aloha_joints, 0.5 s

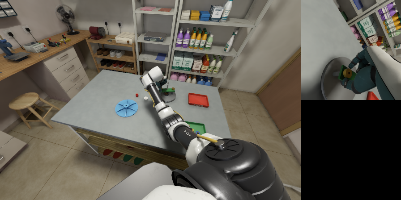R joints 37 18 73 -16 -84 24, 561 -471 921, -18 -22 -96, 78 -62 0, 16, tips 15 25 124, 15 69 125, 7 42 72, -10 40 63, -21 39 57. Torso joints 358. Base. Head -33 45. Camera 75 -48 1460, 57 -38 -73, -54 -84 1
[0.653, 0.316, 1.275, -0.276, -1.467, 0.412, 0.16, 0.015, 0.025, 0.124, 0.015, 0.069, 0.125, 0.007, 0.042, 0.072, -0.010, 0.040, 0.063, -0.021, 0.039, 0.057, 0.358, 0.000, 0.000, 0.000, -0.576, 0.784]

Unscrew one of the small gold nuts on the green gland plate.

[0.961, 0.238, 0.721, -0.530, -1.706, 1.361, 0.17, 0.015, 0.025, 0.124, 0.015, 0.068, 0.125, 0.007, 0.043, 0.074, -0.010, 0.040, 0.065, -0.021, 0.039, 0.058, 0.358, 0.000, 0.000, 0.000, -0.575, 0.784]
